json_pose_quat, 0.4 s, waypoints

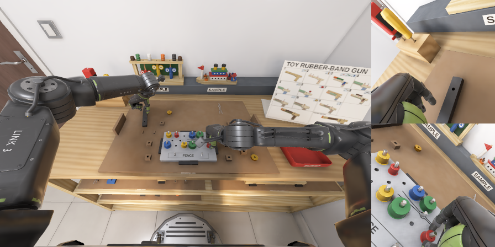R 415 -105 43, 4 1 -100, 98 21 4, 7, tips 16 32 124, 15 63 125, 7 45 63, -10 43 56, -22 42 51. L 627 231 56, 0 1 -100, -49 -87 0, 19, tips 15 -23 124, 15 -71 125, 7 -44 75, -10 -40 66, -22 -40 59. Base. Head 0 46. Camera 104 0 494, 69 0 -72, 0 -100 0
{"right": {"position": [0.415, -0.105, 0.043], "rotation": [0.014, 0.630, 0.776, 0.015], "gripper": 0.007, "thumb": [0.016, 0.032, 0.124], "index": [0.015, 0.063, 0.125], "middle": [0.007, 0.045, 0.063], "ring": [-0.010, 0.043, 0.056], "little": [-0.022, 0.042, 0.051]}, "left": {"position": [0.627, 0.231, 0.056], "rotation": [0.002, -0.968, 0.251, 0.003], "gripper": 0.019, "thumb": [0.015, -0.023, 0.124], "index": [0.015, -0.071, 0.125], "middle": [0.007, -0.044, 0.075], "ring": [-0.010, -0.040, 0.066], "little": [-0.022, -0.040, 0.059]}, "base": [0.000, 0.000, 0.000], "head": [0.002, 0.802]}

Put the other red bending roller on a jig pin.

{"right": {"position": [0.415, -0.105, 0.065], "gripper": 0.012, "thumb": [0.017, 0.028, 0.124], "index": [0.015, 0.066, 0.125], "middle": [0.007, 0.044, 0.066], "ring": [-0.010, 0.042, 0.058], "little": [-0.022, 0.042, 0.050]}, "left": {"position": [0.627, 0.231, 0.063], "rotation": [-0.001, -0.879, 0.477, 0.003], "index": [0.015, -0.070, 0.125], "ring": [-0.010, -0.040, 0.065], "little": [-0.021, -0.040, 0.058]}}
